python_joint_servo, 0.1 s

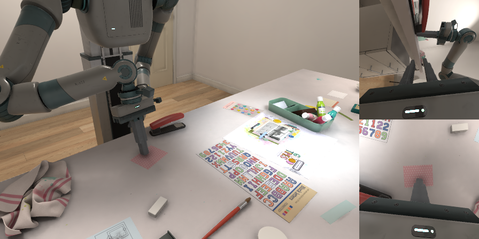R joints 38 40 -60 124 40 -96 -118, 513 -189 15, 28 2 -96, 8 -100 0, 0. L joints -37 3 -31 111 -68 19 -40, 290 -111 2, 70 -71 0, 0 0 100, 29. Torso joints 689. Camera 1046 -497 465, -66 57 -48, 65 76 2
right.servo_j([0.668, 0.699, -1.039, 2.165, 0.693, -1.682, -2.058])
right.gripper.move(0.000)
left.servo_j([-0.647, 0.047, -0.535, 1.940, -1.185, 0.339, -0.706])
left.gripper.move(0.029)
torso.move(0.689)

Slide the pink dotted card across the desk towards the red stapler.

right.servo_j([0.663, 0.699, -1.044, 2.158, 0.705, -1.686, -2.060])
left.servo_j([-0.646, 0.047, -0.537, 1.939, -1.187, 0.336, -0.704])
